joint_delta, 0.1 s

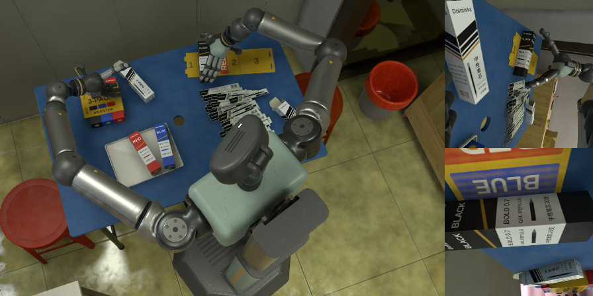R joints 71 63 -72 98 -61 6 -24, 602 -264 59, 30 47 -83, -84 54 0, 126, tips 0 -98 130, 23 97 132, 0 97 132, -23 97 132. L joints 96 26 -135 57 34 64 -80, 671 53 145, -14 -90 -41, -7 -40 91, 126, tips 0 76 145, 23 -74 147, 0 -74 147, -23 -74 147. Torso joints 598. Base. Camera -150 330 1734, 23 -24 -94, -61 -79 5

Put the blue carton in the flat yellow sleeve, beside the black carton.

R528506501555480499545500t500499499i500501500m500501499r500501500 L502501500501500500501500 T498 B500500500
